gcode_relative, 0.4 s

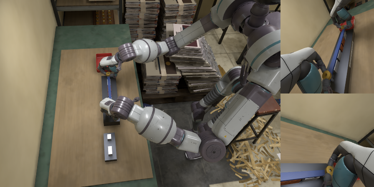R 761 -138 84, 1 0 -100, 83 -55 1, 9, tips 23 36 133, 26 77 135, 9 54 84. L 771 153 84, -1 -1 -100, -64 77 0, 7, tips 23 -39 132, 26 -79 135, 9 -54 85. Camera 774 794 1126, -14 -59 -80, -99 16 6

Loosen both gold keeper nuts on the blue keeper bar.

T1 G91 G1 X1.8 Y1.5 Z-0.4 A-0.3 B0.1 C42.5 S0.0
T1 M100 (thumb) 0.6 -2.2 0.3
T1 M100 (index) -0.6 1.4 0.6
T1 M100 (middle) 0.0 0.6 -3.2
T2 G91 G1 X-0.7 Y0.9 Z0.3 A0.3 B0.1 C42.2 S0.0
T2 M100 (thumb) 0.3 -1.4 -0.1
T2 M100 (middle) 0.0 -0.1 -4.5
